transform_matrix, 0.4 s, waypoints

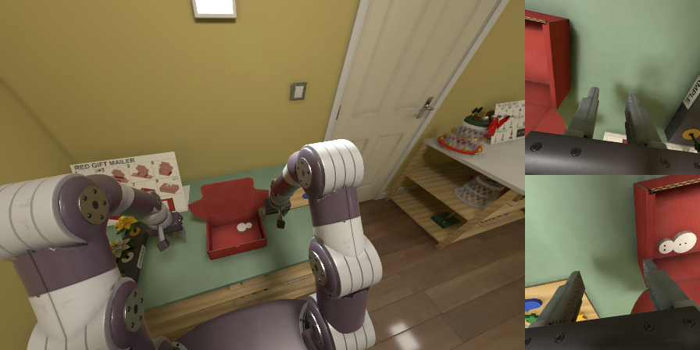R 450 -172 108, 25 1 -97, -1 100 1, 77. L 433 210 126, 15 -4 -99, -1 100 -5, 36. Base. Camera 23 -20 726, 73 -18 -66, -23 -97 0
right matrix: -0.968 -0.010 0.252 0.450 -0.007 1.000 0.015 -0.172 -0.252 0.013 -0.968 0.108; gripper: 0.077
left matrix: -0.988 -0.009 0.152 0.433 -0.016 0.999 -0.044 0.210 -0.152 -0.046 -0.987 0.126; gripper: 0.036
base: 0.000 0.000 0.000

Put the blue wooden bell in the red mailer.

right matrix: -0.962 0.006 0.272 0.500 0.005 1.000 -0.004 -0.313 -0.272 -0.003 -0.962 0.102
left matrix: -0.988 -0.009 0.152 0.433 -0.016 0.999 -0.043 0.210 -0.151 -0.045 -0.987 0.126
